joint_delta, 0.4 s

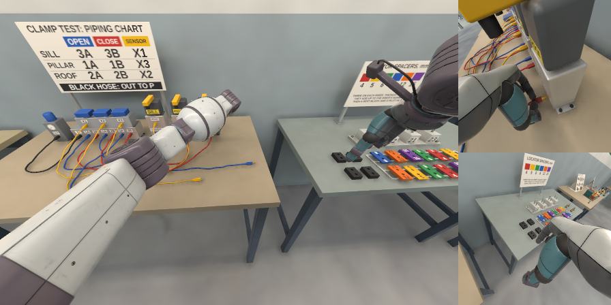R joints 127 83 -81 139 69 -104 114, 541 -393 257, 14 17 -98, 50 -86 -7, 60, tips 22 3 153, 21 113 154, 9 54 92. L joints 102 3 -68 47 31 -104 131, 971 42 30, 24 -9 -97, 1 -99 10, 0, tips 25 -42 133, 27 -69 136, 8 -55 80. Torso joints 419. Base. Head -4 40. Camera 227 -6 531, 76 -5 -64, -7 -100 0

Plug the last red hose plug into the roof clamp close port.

R500499500499500500500501t500500500i500500500m500500500 L508482502457495521492501t501496499i501504498m500500498 B500500500
